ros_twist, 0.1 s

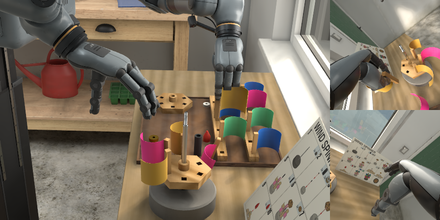R 466 -294 379, 22 1 -98, 97 6 22, 96, tips 17 -13 122, 29 106 123, 6 107 125, -18 107 121. L 565 53 270, 1 -5 -100, -38 92 -5, 0, tips 16 -34 123, 24 -55 125, 6 -45 63, -14 -43 56. Base. Camera 828 -1047 812, -31 83 -47, 93 36 2

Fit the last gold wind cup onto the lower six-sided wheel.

right_twist: {linear: {x: 0.000, y: 0.000, z: 0.000}, angular: {x: 0.00, y: 0.00, z: 0.00}}
right_gripper: {position: 0.096}
right_thumb: {thumb_x: 0.000, thumb_y: 0.000, thumb_z: 0.000}
right_index: {index_x: 0.000, index_y: 0.000, index_z: 0.000}
right_middle: {middle_x: 0.000, middle_y: 0.000, middle_z: 0.000}
right_ring: {ring_x: 0.000, ring_y: 0.000, ring_z: 0.000}
left_twist: {linear: {x: -0.016, y: -0.224, z: 0.016}, angular: {x: 0.02, y: -0.09, z: -0.21}}
left_gripper: {position: 0.000}
left_thumb: {thumb_x: 0.000, thumb_y: 0.000, thumb_z: 0.000}
left_index: {index_x: 0.000, index_y: 0.000, index_z: 0.000}
left_middle: {middle_x: 0.000, middle_y: 0.000, middle_z: 0.000}
left_ring: {ring_x: 0.000, ring_y: 0.000, ring_z: 0.000}
cmd_vel: {linear: {x: 0.000, y: 0.000}, angular: {z: 0.00}}
